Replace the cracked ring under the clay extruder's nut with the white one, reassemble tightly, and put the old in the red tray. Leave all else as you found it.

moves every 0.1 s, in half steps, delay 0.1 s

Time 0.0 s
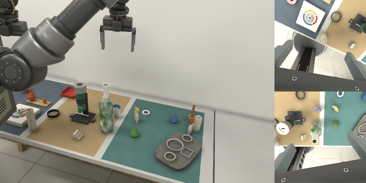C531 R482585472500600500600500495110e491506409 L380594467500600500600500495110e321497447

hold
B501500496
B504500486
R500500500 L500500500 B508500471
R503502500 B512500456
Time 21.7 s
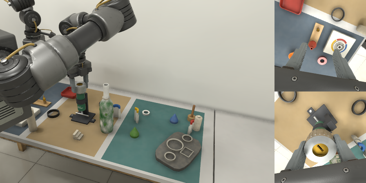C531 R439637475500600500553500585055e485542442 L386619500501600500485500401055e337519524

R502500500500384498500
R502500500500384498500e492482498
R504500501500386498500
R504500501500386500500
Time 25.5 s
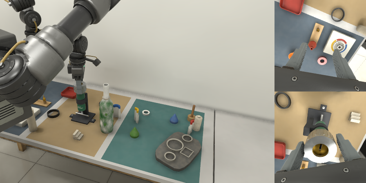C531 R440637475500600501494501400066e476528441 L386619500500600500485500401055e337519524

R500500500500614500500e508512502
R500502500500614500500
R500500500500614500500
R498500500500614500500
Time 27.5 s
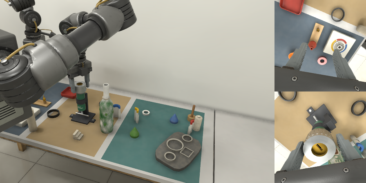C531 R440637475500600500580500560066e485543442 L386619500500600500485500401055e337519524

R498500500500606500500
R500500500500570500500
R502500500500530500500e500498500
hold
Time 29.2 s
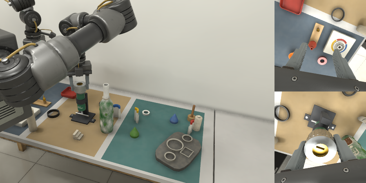C531 R439637475500600500587500549055e485543442 L386619500501600500485500401055e337519524

R502498498500384498500
R502498498500382498500e492480498
R502498498500384498500
R504498501500386498500
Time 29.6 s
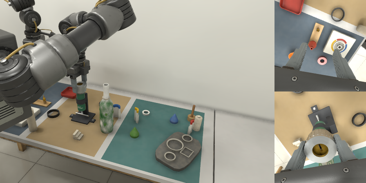C531 R439637475500600500525500597055e484540442 L386619500500600500485500401055e337519524

R504498501500384498500e490480498
R504498501500382498500
R504498501500384498500
R504498501500384498500e490480500
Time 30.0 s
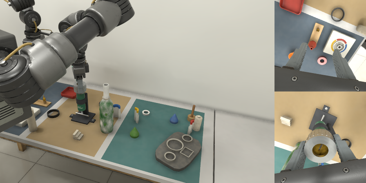C531 R439636475500600500448500585055e482537442 L386619499501600500485500401055e337519524

R503498503500384498500
R503498503500384498500
R502498502500386498500e488478497
R502498502500384498500
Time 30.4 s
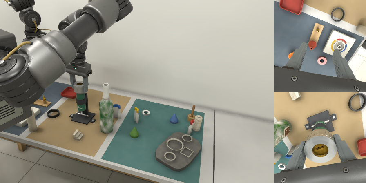C531 R439636474500600500405500531055e481535442 L386619499501600500485500401055e337519524

R502498502500384498500
R502498502500384498500
R502498502500384498500e484480500
R502498502500384498500
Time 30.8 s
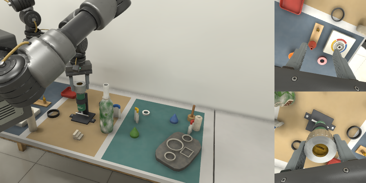C531 R440636474500600500416500445055e478531441 L386619499500600500485500401055e337519524

R500498502500384498500
R500498502500386498500e484480500
R500498502500386498500
R500498502500384498500
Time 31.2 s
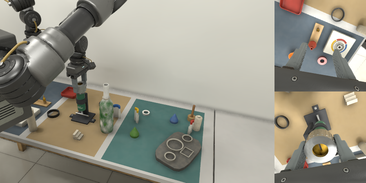C531 R440636475500600500482500402055e475527442 L386619500500600500485500401055e337519524

R500498502500386500500e484482498
R500498500500386500500
R500498500500384500500
R500498500500408500500
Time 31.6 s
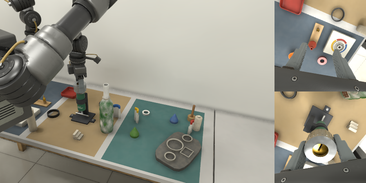C531 R440636475500600500558500419055e472524441 L386619500500600500485500401055e337519524

R500498500500452500500
hold
hold
hold
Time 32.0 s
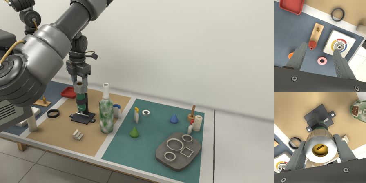C531 R440636475500600500580500441055e472524441 L386619500500600500485500401055e337519524

hold
R500500500500500500510
hold
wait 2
R500500498500508500500
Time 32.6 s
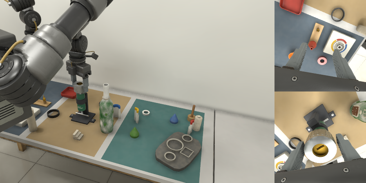C531 R440636475500600500580500441065e472524441 L386619500501600500485500401055e337519524

R500498498500546500500e502500498
R500498500500586500500
R500500500500610500500
R500502500502616500500
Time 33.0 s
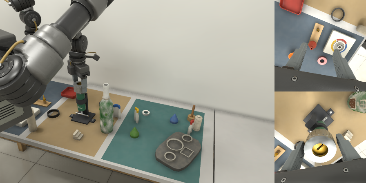C531 R440636475500600500552500414065e473525441 L386619499501600500485500401055e337519524

R500500500502616500500e510512500
R500500500500616500500
R500498500500616500500
R498500500500616500500
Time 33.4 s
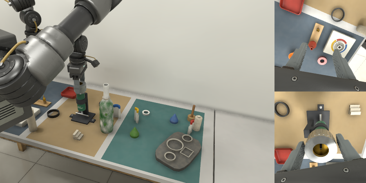C531 R440636475500600500483500401065e475527441 L386619500500600500485500401055e337519524

R500500500500616500500
R500500498500614500500e510512500
R500500498502618500500
R498500500502616500500
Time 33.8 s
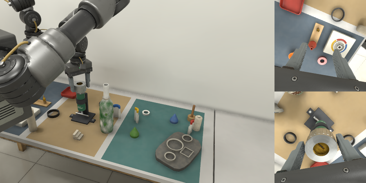C531 R440636475500600500412500453065e479531442 L386619500500600500485500401055e337519524

R500500500500616500500e510514500
R500500500500616500500
R500500500500616500500
R500500500500608500500
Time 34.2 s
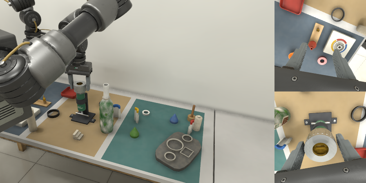C531 R440636475500600500402500522065e480534442 L386619500500600500485500401055e337519524

R500500500500570500500
R500500498500530500500
hold
hold
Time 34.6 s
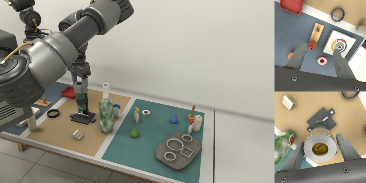C531 R440636475500600500426500568065e482537442 L386619500500600500485500401055e337519524

hold
R500500500500500500460
R500500500500500500460
R500500500500500500460
R500500500500500500460
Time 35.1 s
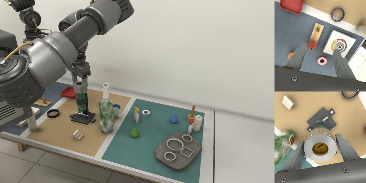C531 R440636475500600500426500568056e482536442 L386619500500600500485500401055e337519524

R500500500500500500490e496492499
R500500500500500500490
R500500500500476500490
R500498500500432500500
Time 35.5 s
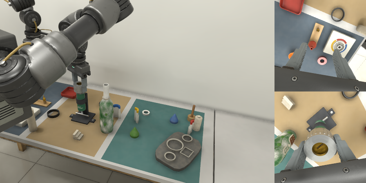C531 R440636475500600500426500567055e481535442 L386619499500600500485500401055e337519524

R500496500500398500500
R500496498500386500500
R500496498500384500500e486478499
R500494498500384498500
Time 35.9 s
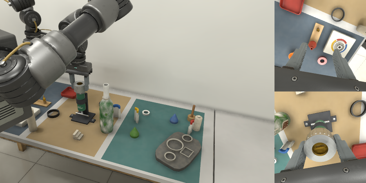C531 R439636475500600500400500504055e480533441 L386619500500600500485500401055e337519524

R500494498500384498500
R502496498500384498500
R502496498500384498500e484480498
R502496498500386498500
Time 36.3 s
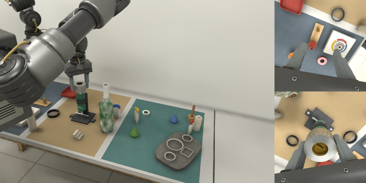C531 R439636475500600500428500430055e477530441 L386619500500600500485500401055e337519524

R502496498500384498500
R504496501500384498500
R504496501500384498500e482478498
R502496500500386498500
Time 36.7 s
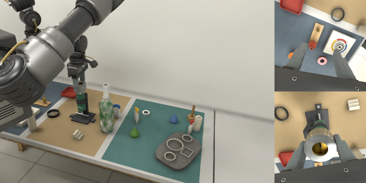C531 R439636475500600500502500400055e475526441 L386619500500600500485500401055e337519524

R502496500500386498500
R502498500500384498500
R502498500500410500500
R500496500500450500500
